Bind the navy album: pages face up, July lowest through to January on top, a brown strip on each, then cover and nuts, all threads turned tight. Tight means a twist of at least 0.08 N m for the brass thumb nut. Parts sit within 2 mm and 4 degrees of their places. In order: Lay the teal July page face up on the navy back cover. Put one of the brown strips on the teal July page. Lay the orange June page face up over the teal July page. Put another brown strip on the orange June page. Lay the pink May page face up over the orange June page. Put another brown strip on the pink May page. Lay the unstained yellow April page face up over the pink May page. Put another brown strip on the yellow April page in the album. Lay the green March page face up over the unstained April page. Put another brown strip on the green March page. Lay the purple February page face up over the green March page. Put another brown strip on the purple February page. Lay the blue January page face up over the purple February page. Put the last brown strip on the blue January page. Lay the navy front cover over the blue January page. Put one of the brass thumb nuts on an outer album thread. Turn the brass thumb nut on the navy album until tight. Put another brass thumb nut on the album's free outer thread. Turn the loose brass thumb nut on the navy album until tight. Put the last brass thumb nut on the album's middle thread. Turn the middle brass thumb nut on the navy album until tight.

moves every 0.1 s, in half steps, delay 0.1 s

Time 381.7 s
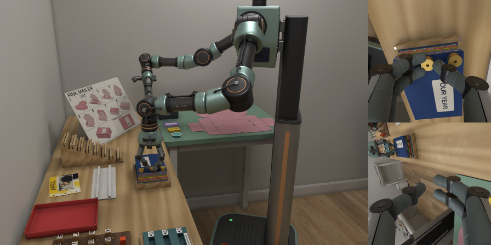C519 R455610677512563423491578562010t500486646i512513646m488513646e527565711 L469642542501600500400501499009t500513645i512487646m488487646e546569528

hold
hold
L504496501501476502500t500495498i500504499m500503499
L504494499501448502500t500499500i500501500m500501500
L504492499500420500500t500501500i500498500m500499500
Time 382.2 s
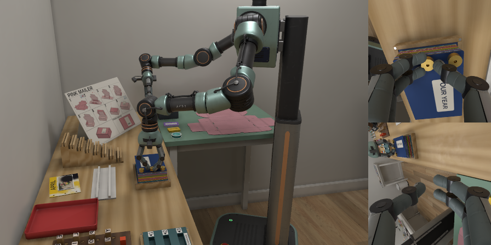C519 R455610677512563423491578562010t500486646i512513646m488513646e527565711 L469642542500600500400500499009t500513645i512488646m488487646e546568528

L504490499500398500500t500502500i500497500m500497500
L504490499500388500500t500503500i500496500m500497500
L504490499500382500500
L504494501500382500500t500503500i500498500m500499500
L504496501500380500500i500498500m500499500
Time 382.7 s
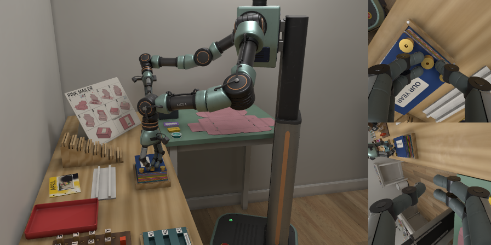C519 R455610677512563423491578562010t500486646i512513646m488513646e527565711 L469641541500600500437500423016t500517646i512484646m488483646e546566526

L504498501500378500500
L504496501502384499500
L505498503502384499500
L505498503500382500500
L505498503500384500500
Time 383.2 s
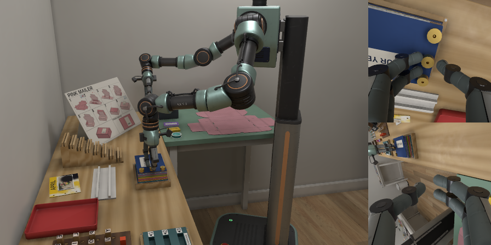C519 R455610677512563423491578562010t500486646i512513646m488513646e527565711 L469641541500600500546500411019t500519646i512482646m488483646e546566526

L505496503500384500500
L503496503500384500500
L503496503500382500500
L503496503500376500500
L503496503500376500500
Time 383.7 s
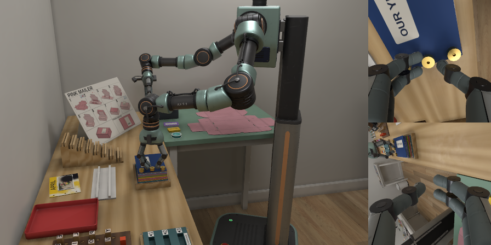C519 R455610677512563423491578562010t500486646i512513646m488513646e527565711 L470641541500600500599500484019t500519646i512482646m488482646e547566526

L501498504500376500500
L501498504500376500500
L501498504500380500500
L501496502500380500500
L501496502500378500500
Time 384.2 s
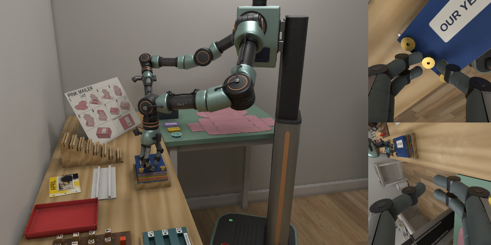C519 R455610677512563423491578562010t500486646i512513646m488513646e527565711 L469641542500600500551500586019t500519646i512482646m488482646e546566526

L502496499500376500500
L502498499500380500500
L502498499500380500500
L501500502500378500500
L500506500500380500500
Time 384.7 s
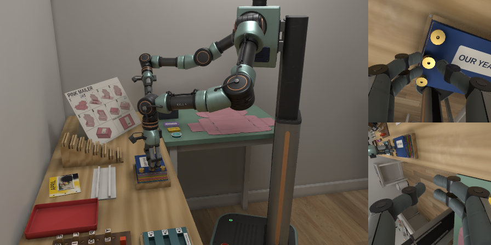C519 R455610677512563423491578562010t500486646i512513646m488513646e527565711 L469641542500600500447500585019t500519646i512482646m488482646e546567526

L502508499500402500500
L502504499500448500500
L503498501
hold
hold
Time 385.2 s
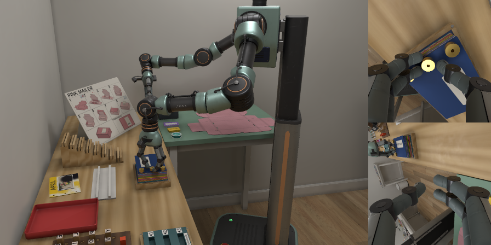C519 R455610677512563423491578562010t500486646i512513646m488513646e527565711 L469642542500600500410500544019t500519646i512482646m488482646e546568528

L503496503500520500500t500494500i500504500m500505500
L503496503500544500500
L503496503500576500500t500494500i500504500
L505498503500602500500t500499500i500505500m500505500
L505498503501616502500m500499500
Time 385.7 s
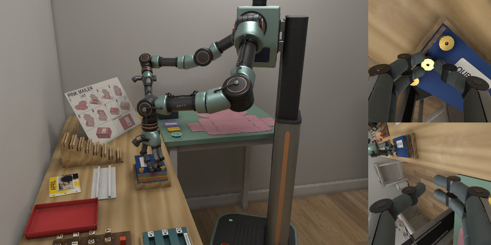C519 R455610677512563423491578562010t500486646i512513646m488513646e527565711 L469642542500600500434500575012t500514646i512485647m488486647e546568528

L505498503501620502500t500496498i500501499m500502499
L504498501501620502500t500490496i500504498m500505498
L504498501498618501500t500485494i500508496m500510496
L504496501498618501500t500484493i500510496m500511496
L504496499500622500500
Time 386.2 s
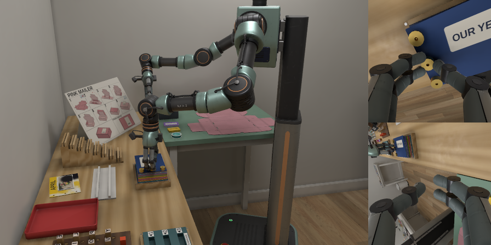C519 R455610677512563423491578562010t500486646i512513646m488513646e527565711 L469642542500600500533500594009t500513645i512487646m488487646e546568527

L504498499500620500500t500486494
L503498497501620502500t500488495i500509497m500510496
L503498497501620502500t500486494m500511496
L501496497500620500500i500510496
L501498497498620501500
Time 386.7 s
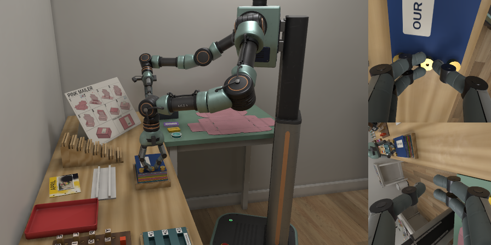C519 R456610677512563423491578562010t500486646i512513646m488513646e527565711 L470642542500600500599500516008t500512645i512487646m488487646e547567527

L502498499499618503500
L502498499501620502500
L500498500500620500500
L500498500500620500500t500488495i500508497m500509496
L500498500500620500500t500487494i500509496m500510496
